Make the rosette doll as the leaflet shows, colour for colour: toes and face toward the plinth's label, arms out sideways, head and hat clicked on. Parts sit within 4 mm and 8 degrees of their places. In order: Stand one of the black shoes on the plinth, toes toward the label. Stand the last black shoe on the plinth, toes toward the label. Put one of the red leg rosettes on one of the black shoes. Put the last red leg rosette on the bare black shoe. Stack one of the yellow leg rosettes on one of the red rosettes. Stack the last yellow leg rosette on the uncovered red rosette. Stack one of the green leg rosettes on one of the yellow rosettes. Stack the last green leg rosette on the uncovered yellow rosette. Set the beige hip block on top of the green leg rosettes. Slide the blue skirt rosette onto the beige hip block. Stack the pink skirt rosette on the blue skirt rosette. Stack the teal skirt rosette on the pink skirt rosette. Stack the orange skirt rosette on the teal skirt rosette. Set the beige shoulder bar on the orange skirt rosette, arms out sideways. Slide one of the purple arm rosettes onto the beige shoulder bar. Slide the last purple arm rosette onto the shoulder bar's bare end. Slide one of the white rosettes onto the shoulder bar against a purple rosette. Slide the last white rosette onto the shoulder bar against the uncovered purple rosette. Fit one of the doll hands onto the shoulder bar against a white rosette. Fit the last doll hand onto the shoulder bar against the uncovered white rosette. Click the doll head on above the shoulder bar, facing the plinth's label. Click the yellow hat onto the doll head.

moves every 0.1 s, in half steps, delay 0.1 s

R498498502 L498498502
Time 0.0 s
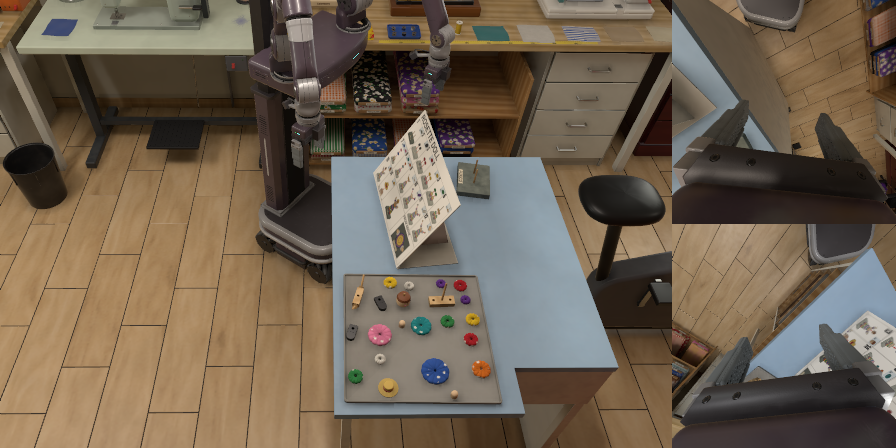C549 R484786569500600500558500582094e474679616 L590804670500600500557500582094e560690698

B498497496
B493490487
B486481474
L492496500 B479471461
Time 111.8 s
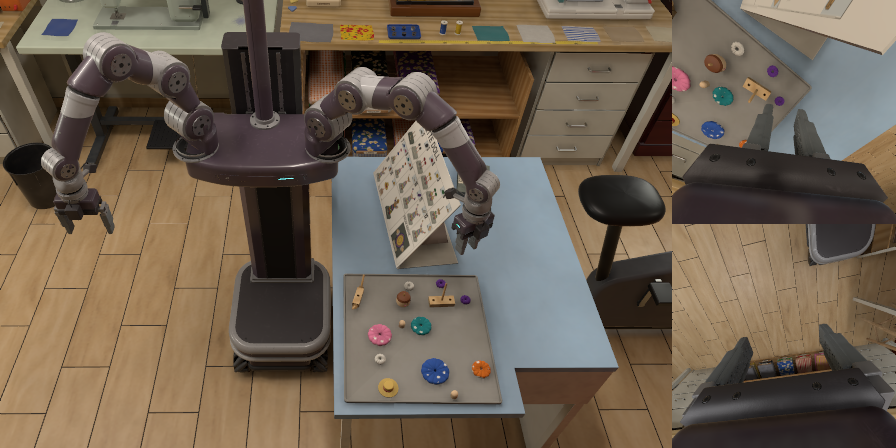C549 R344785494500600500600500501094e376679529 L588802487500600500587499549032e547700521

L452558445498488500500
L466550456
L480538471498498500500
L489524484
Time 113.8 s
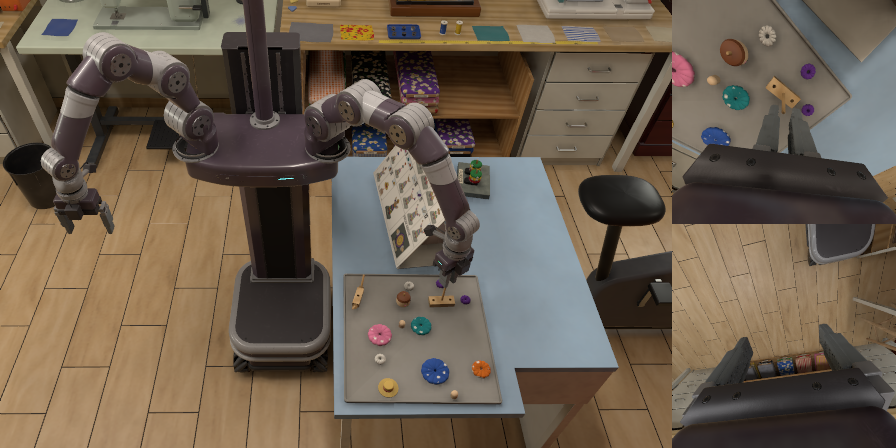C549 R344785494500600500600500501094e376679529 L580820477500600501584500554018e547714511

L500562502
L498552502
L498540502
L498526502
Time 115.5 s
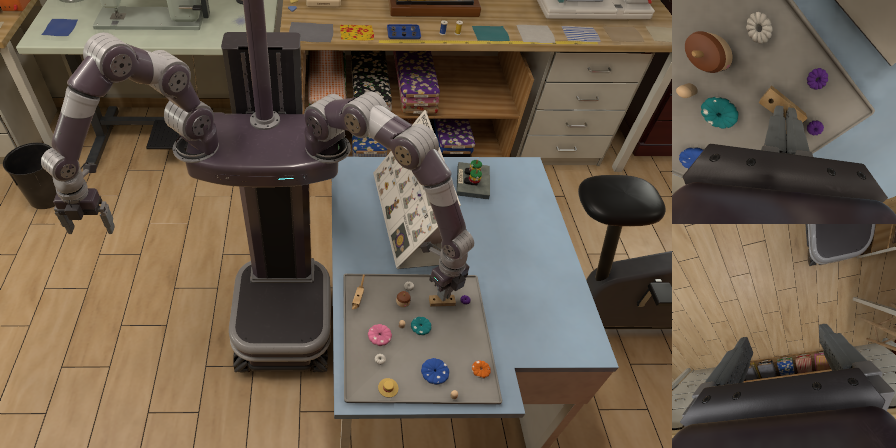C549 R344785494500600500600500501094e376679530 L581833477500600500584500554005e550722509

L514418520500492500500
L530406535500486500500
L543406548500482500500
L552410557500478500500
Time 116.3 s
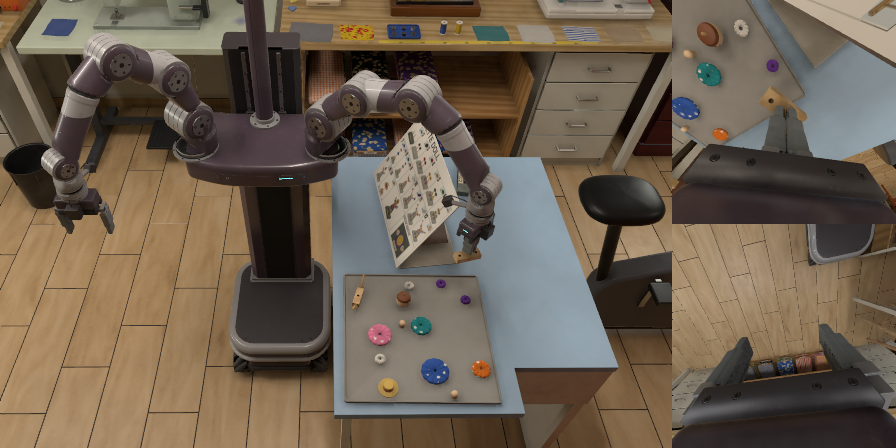C549 R344785494500600500600500501094e376679529 L598799496501600499567501575005e552699527

L554436585502468500500
L550452596500466500500
L546466605500464500500
L535490611500464500500
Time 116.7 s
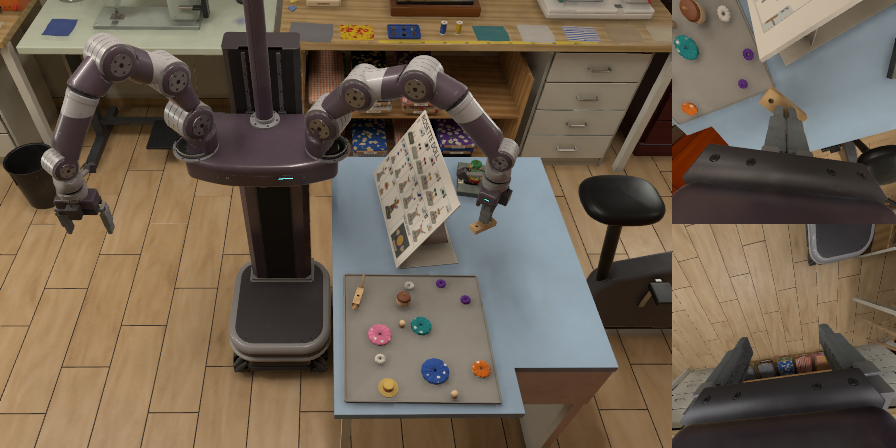C549 R344785494500600500600500501094e376679529 L608789515501600499547501588005e554694538

L525508613502464500500
L516526615502464502500
L511536614502464502500
L511538614502464500500
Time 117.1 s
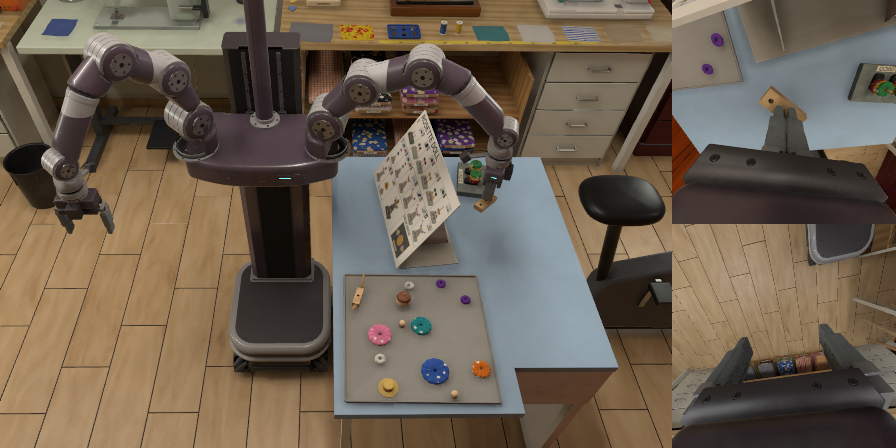C549 R344785494500600500600500501094e376679529 L613794541500600499520501598005e558695549

L515536611502464500500
L519532612500464500500
L521530612500464500500
L525526613502464500500
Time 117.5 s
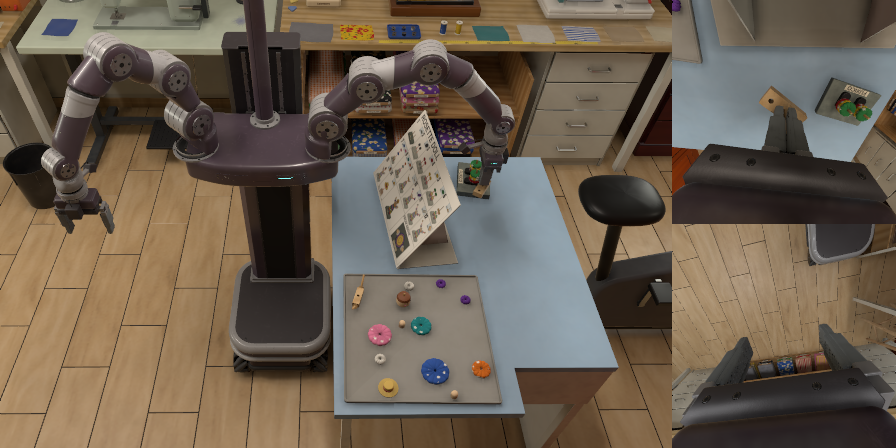C549 R344785494500600500600500501094e376679529 L616800561500600499498501600005e562700561

L527524613502464500500
L529522610502466498500
L530524604502468498500
L526524589502474498500
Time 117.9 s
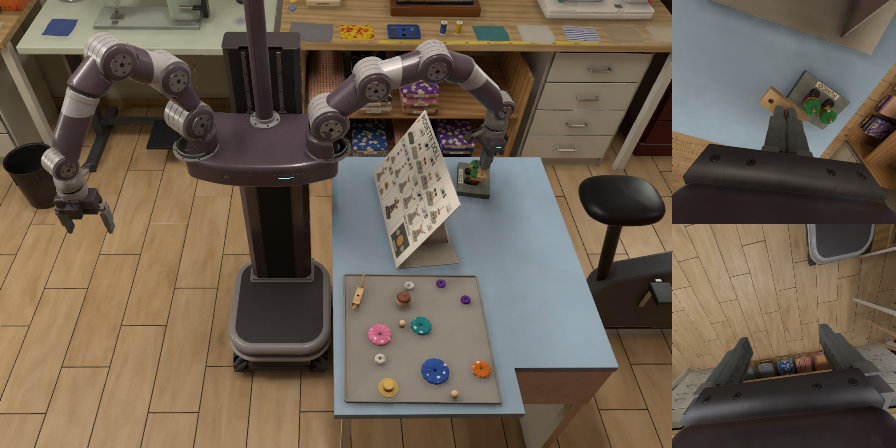C549 R344785494500600500600500501094e376679529 L622805583500600499474501596005e566708574

L521524573502482498500
L514520548502490498500
L508514527
L502508512
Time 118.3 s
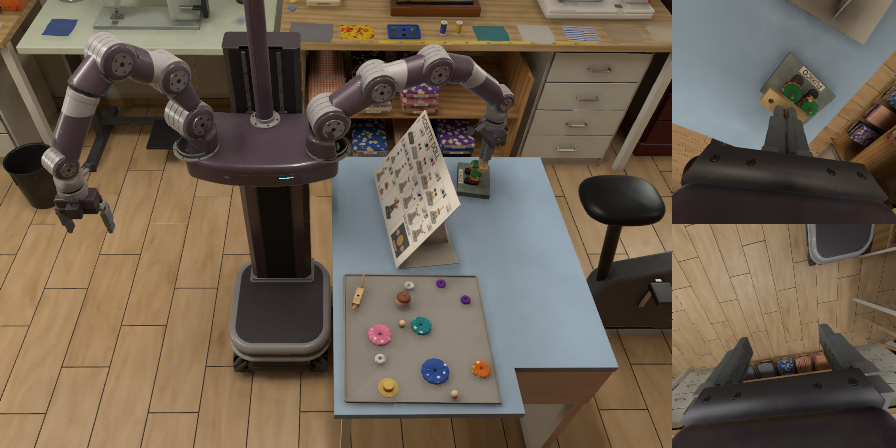C549 R344785494500600500600500501094e376679529 L626810595501600500465501594005e569715580

hold
hold
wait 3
L499498496
hold
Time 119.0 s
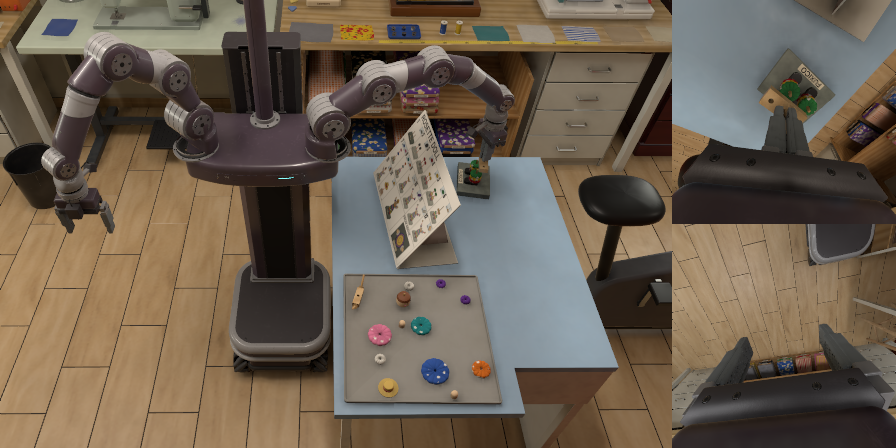C549 R344785494500600500600500501094e376679529 L626810594501600500465501594005e569715580

hold
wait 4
L494502509
L492508520
L490514531
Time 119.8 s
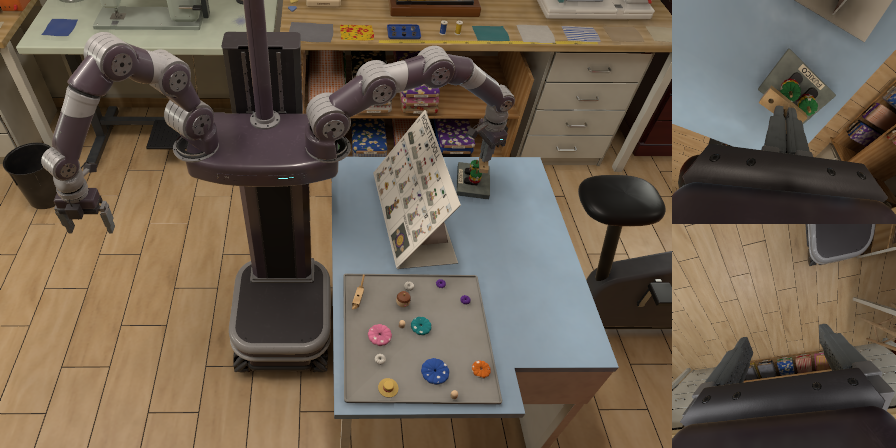C549 R344785494500600500600500501094e376679529 L625811595501600500465501594005e569716581

L491516535
L492512528500498500500
L493506516
L495508507
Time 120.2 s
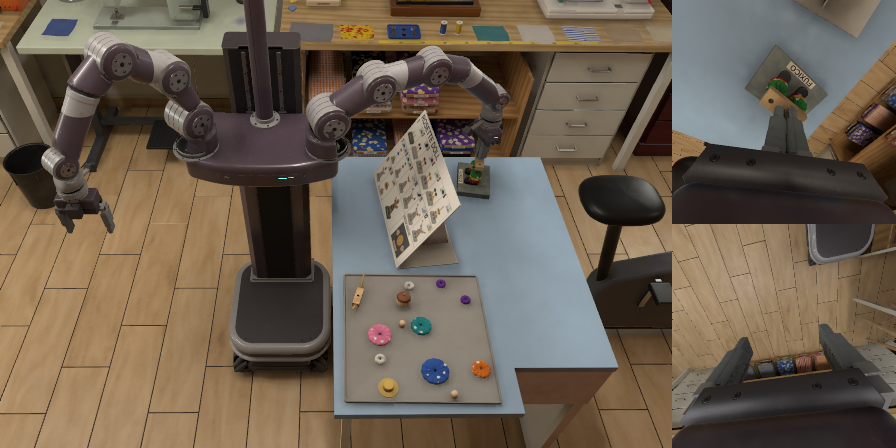C549 R344785494500600500600500501094e376679529 L624814602501600499465501594005e568718584

L498510502
L498512500
L498514498
L498518498
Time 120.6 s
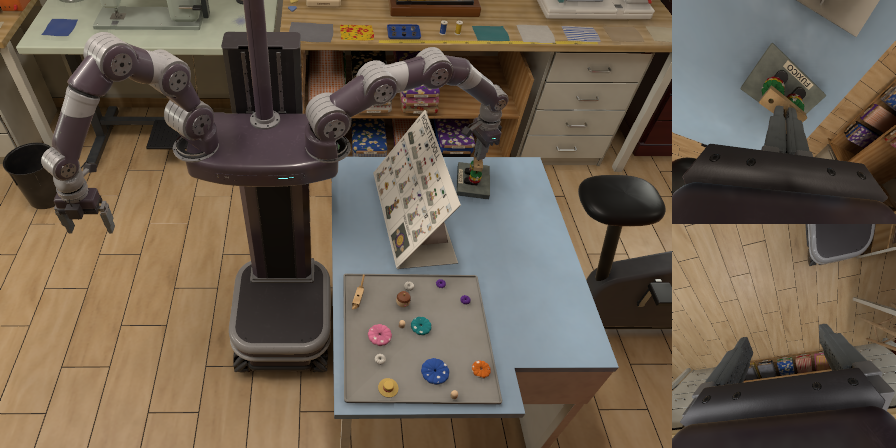C549 R344785494500600500600500501094e376679529 L624816602501600500465501594005e569720585

L500518498
L500512498
hold
hold
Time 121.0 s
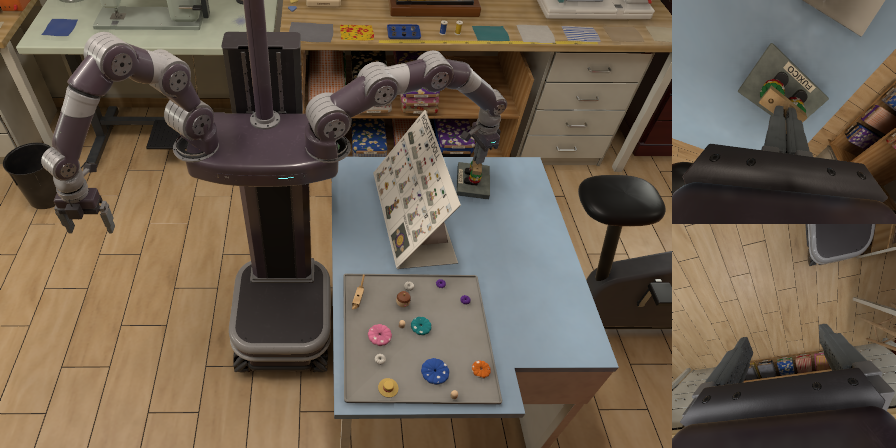C549 R344785494500600500600500501094e376679529 L624820602501600500465501594005e570722585

L498500500500500500514
L498500500500500500509
hold
hold
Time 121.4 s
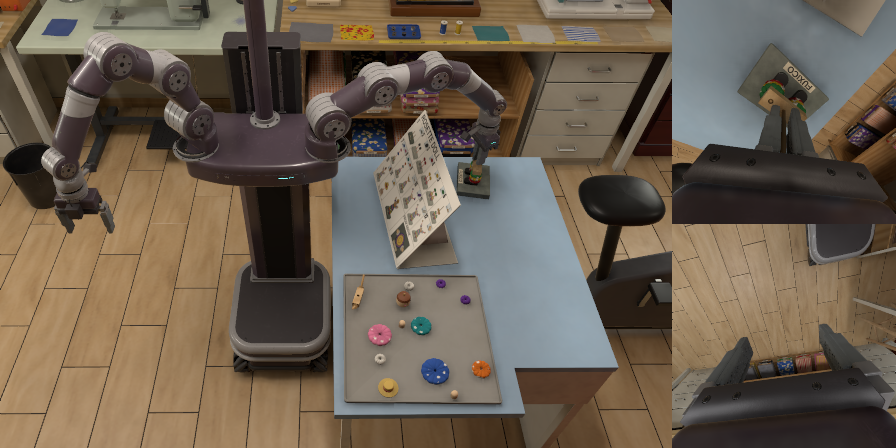C549 R344785494500600500600500501094e376679529 L624820602500600500465501594014e570723585

L498494500
L498484500
L500468498
L500442498
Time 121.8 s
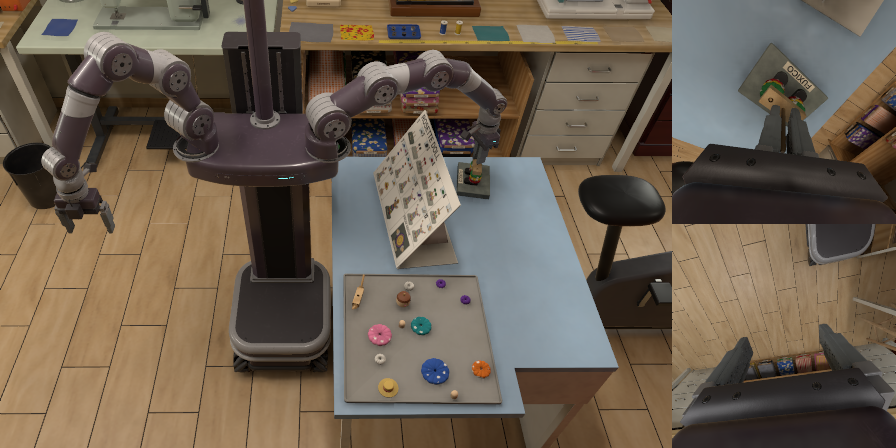C549 R344785494500600500600500501094e376679529 L624817602501600500465501594014e569720585

L497420495500500500503
L497418474500496500500
L495432448498490498505
L495470417496484499500
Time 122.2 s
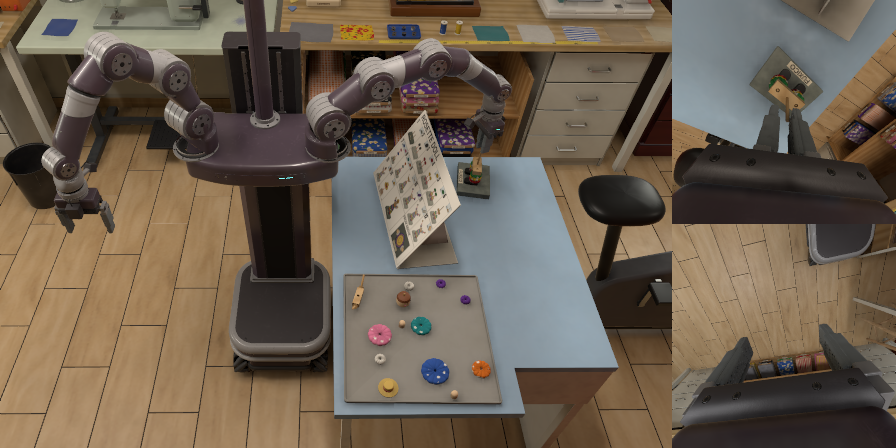C549 R344785494500600500600500501094e376679529 L624802597502600499462501592022e566709581

L493504397495482497504
L493526387495480497500
L494530389495480497505
L493532387495478497500
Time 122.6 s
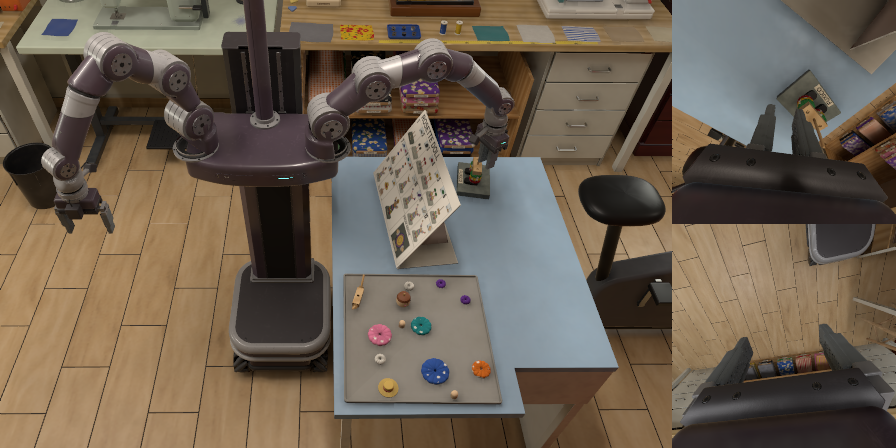C549 R344785494500600500600500501094e376679529 L623805575504600497449504586031e566706570

L492532389495480497505
L490530390493480497500
L487526388494480499505
L483524389494478501500
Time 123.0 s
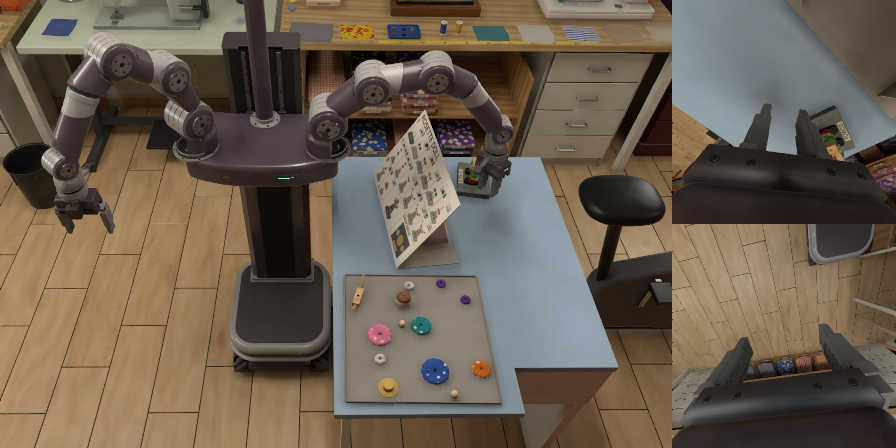C549 R344785494500600500600500501094e376679529 L621812549506600495436508576041e566708558

L481522388496478503506
L479518388496478503500
L477514388496480503505
L473512389495480505500
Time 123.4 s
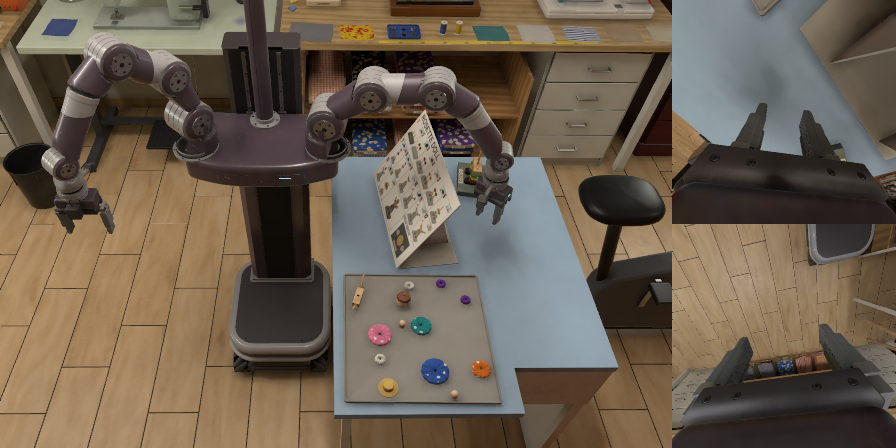C549 R344785494500600500600500501094e376679529 L616817526504600494424507565052e566711544

L471510390496478509505
L467506390498478511500
L465504391498478511505
L461504390498478509500
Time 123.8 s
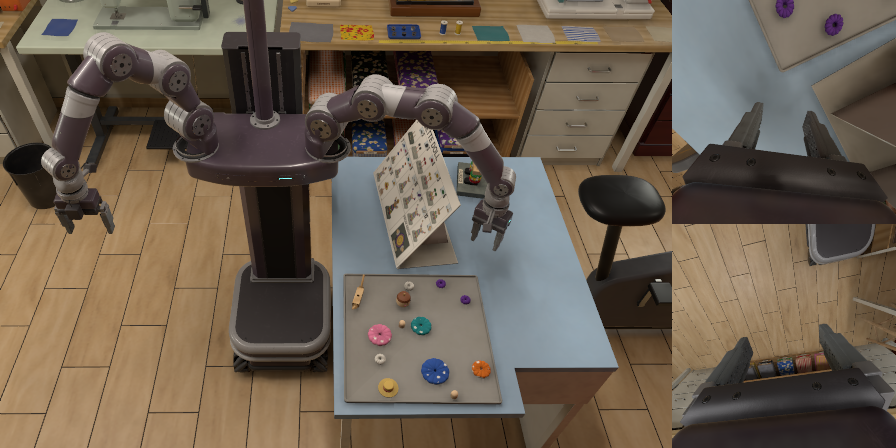C549 R344785494500600500600500501094e376679529 L611818506499600494416502554062e564715531

L459506392496478509505
L458506394495478507500
L456510395493478506506
L452512396493480504500
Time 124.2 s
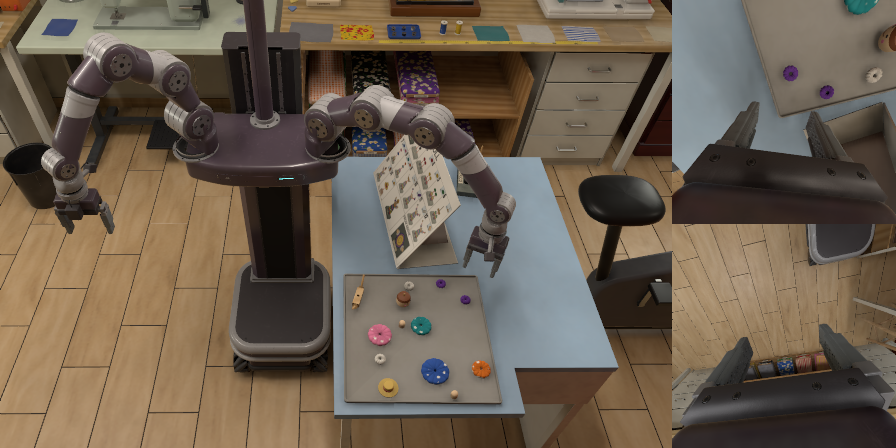C549 R344785494500600500600500501094e376679529 L602820483495599492408498540073e560720520

L450514396491478504505
L448514396488478502500
L447516401488478502505
L443520400486480501500
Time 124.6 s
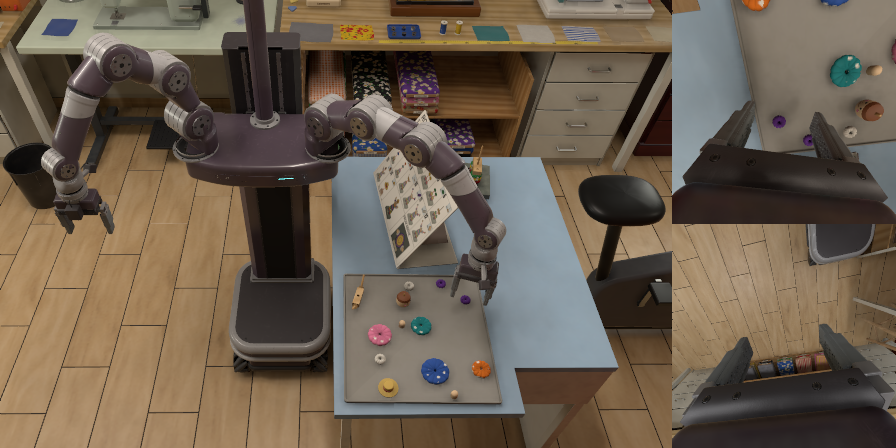C549 R344785494500600500600500501094e376679530 L592824462494599485403498525083e554726509

L443520401485480499504
L441520404485478499500
L441522402484478501505
L443522403484480501500
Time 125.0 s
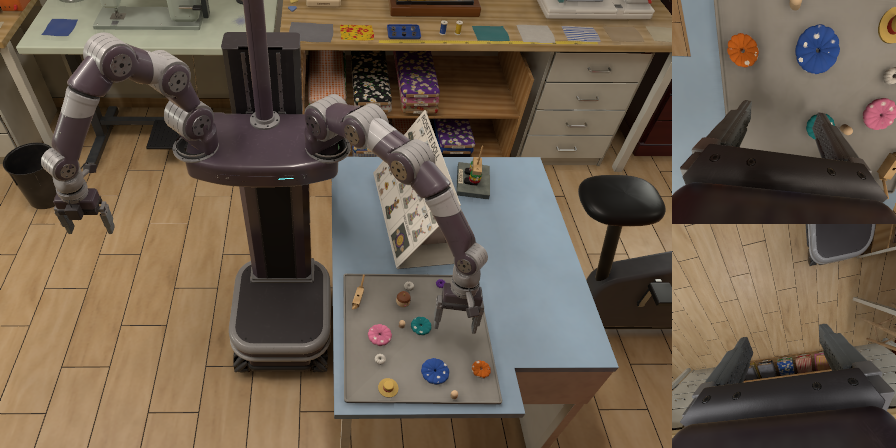C549 R344785494500600500600500501094e376679530 L578829439497597474400499508092e547732500

L449522408486482501500
L455520421488486500500
L466516435490490500500
L481510455
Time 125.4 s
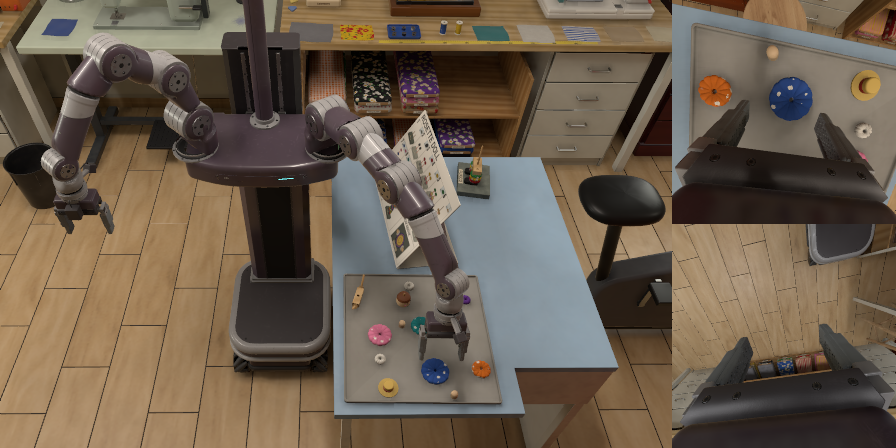C549 R344785493500600500600500501094e376679530 L570833425499595468400499499092e540742494

L490506473
L496502489
L500500498
hold
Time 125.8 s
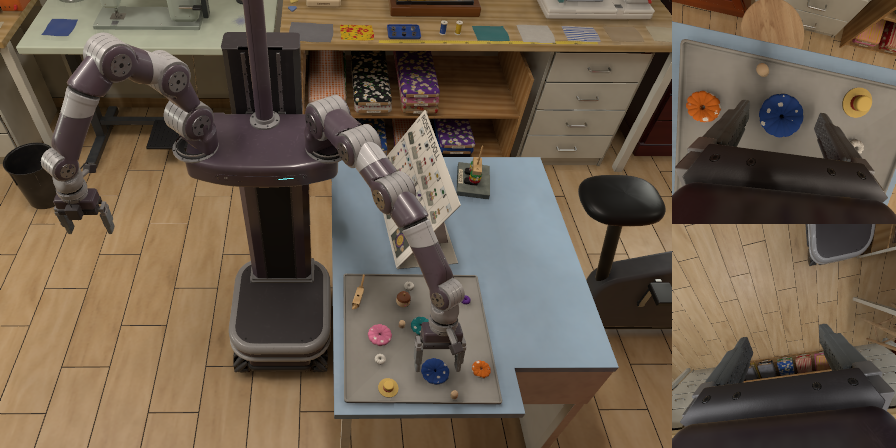C549 R344785494500600500600500501094e376679530 L569834421500595467400499499092e539747493

hold
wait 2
L501498504
L501498506
hold
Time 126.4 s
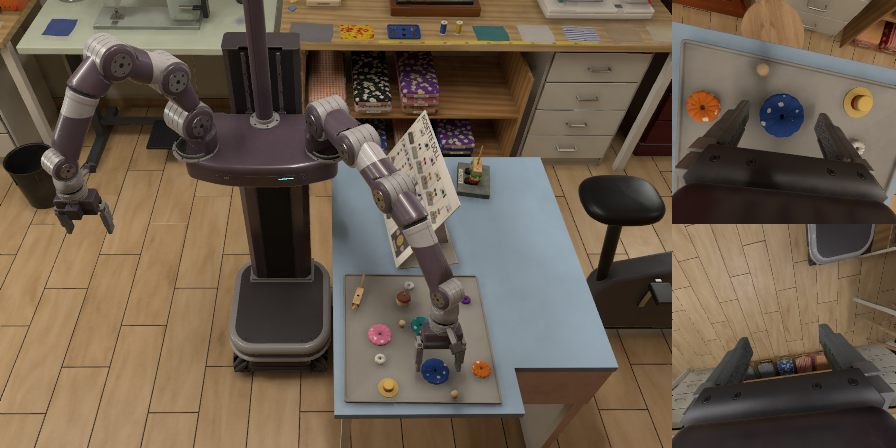C549 R344785494500600500600500501094e376679530 L569834421500594467400499499092e539746493

hold
hold
L500506502498500500496
L500516502498498500494
L498524502
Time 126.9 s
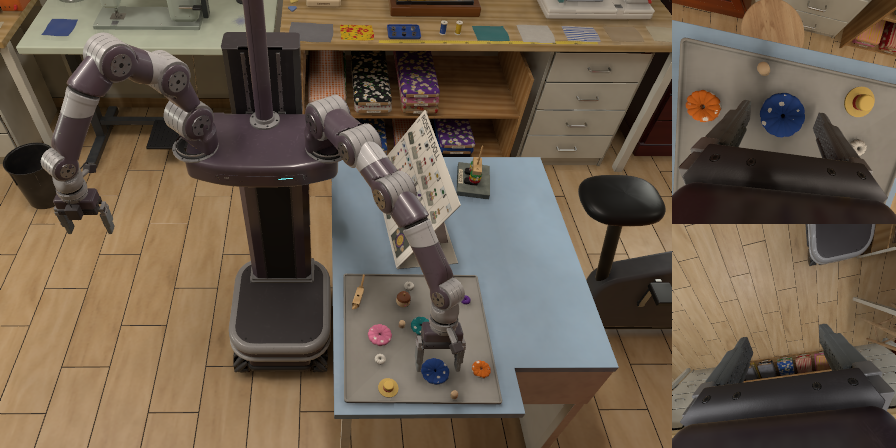C549 R344785494500600500600500501094e376679530 L569836421500594467400499498086e539748493

L498526500
L498522500
L500514502
L500504502
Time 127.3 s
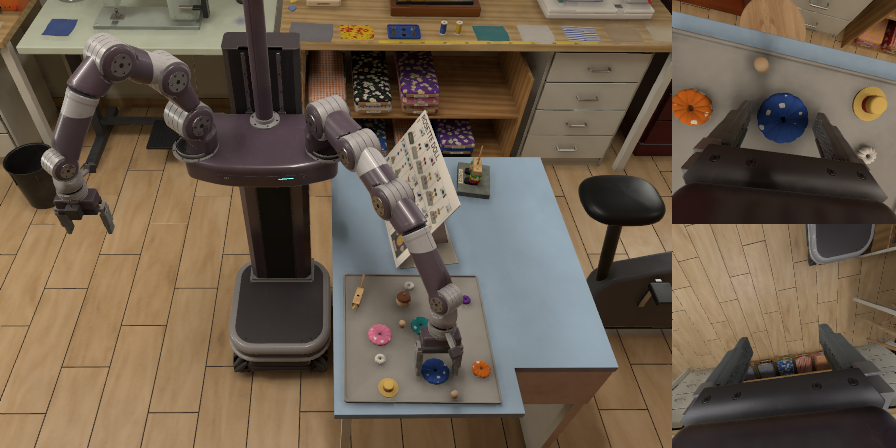C549 R344785494500600500600500501094e376679530 L569841421500594467400499498086e539753493

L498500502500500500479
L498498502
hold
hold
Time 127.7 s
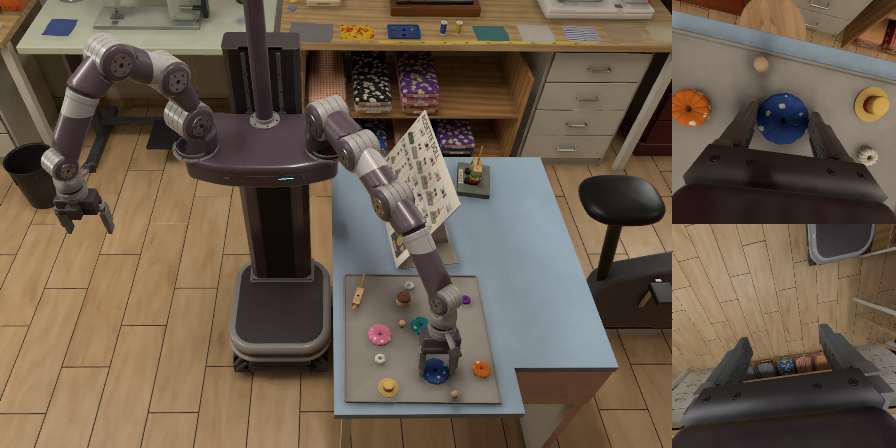C549 R344785494500600500600500501094e376679530 L569841421500594467400499498070e539754493

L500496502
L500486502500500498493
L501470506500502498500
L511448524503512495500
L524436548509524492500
